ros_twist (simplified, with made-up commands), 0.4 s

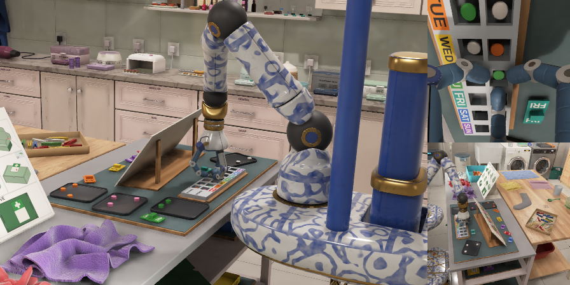R 384 -152 27, 0 2 -100, 87 -50 -1, 21, tips 0 -19 131, 16 9 131, -16 8 131. Base. Camera -312 1440 608, 39 -88 -26, -91 -41 4

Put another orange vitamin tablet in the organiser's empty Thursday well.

twist: {linear: {x: -0.001, y: 0.068, z: 0.036}, angular: {x: -0.02, y: 0.01, z: -0.11}}
gripper: {position: 0.022}
thumb: {thumb_x: 0.000, thumb_y: -0.002, thumb_z: 0.002}
index: {index_x: 0.000, index_y: 0.000, index_z: 0.000}
middle: {middle_x: -0.002, middle_y: 0.002, middle_z: 0.001}
cmd_vel: {linear: {x: 0.000, y: 0.000}, angular: {z: 0.000}}
